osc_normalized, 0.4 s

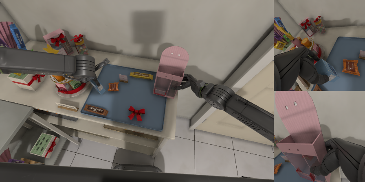R 510 -151 134, 17 81 -56, 97 -24 -5, 42, tips 13 11 105, 19 66 105, 4 66 106, -10 66 102, -23 61 92. L 498 224 137, 6 -17 -98, -66 -75 9, 27, tips 13 -11 105, 13 -64 105, 5 -38 53, -9 -34 48, -18 -35 43. Base. Head 3 56. Camera 125 4 630, 56 3 -83, 6 -100 0

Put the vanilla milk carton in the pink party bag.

[0.000, 0.000, 0.000, 0.000, 0.000, 0.000, 0.32, 0.006, -0.001, 0.000, -0.008, 0.004, 0.006, 0.000, 0.000, 0.000, -0.001, 0.006, 0.005, 0.000, 0.000, 0.000, 0.072, -0.114, 0.058, -0.259, -0.052, 0.365, 0.71, 0.000, 0.000, 0.000, 0.000, 0.000, 0.000, 0.000, 0.000, 0.000, 0.001, -0.005, -0.006, 0.000, 0.000, 0.000, 0.000, 0.000, 0.000, 0.000, 0.000]
